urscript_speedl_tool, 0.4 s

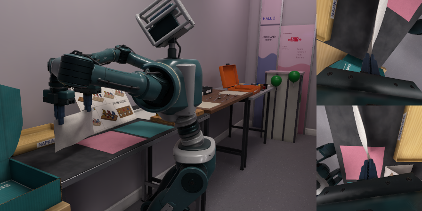R -312 248 1191, -4 100 1, -94 -4 33, 2. L -374 260 1012, -4 100 2, 94 4 -33, 2. Base. Camera 1263, 0 19 98, 100 0 0

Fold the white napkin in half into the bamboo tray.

speedl(in_tool([-0.088, 0.035, 0.000, -0.24, -0.03, 0.21]), a=5) # right
rq_move(255) # right
speedl(in_tool([0.091, -0.078, 0.003, 0.24, 0.02, 0.21]), a=5) # left
rq_move(255) # left
set_base([0.000, 0.000, 0.000])
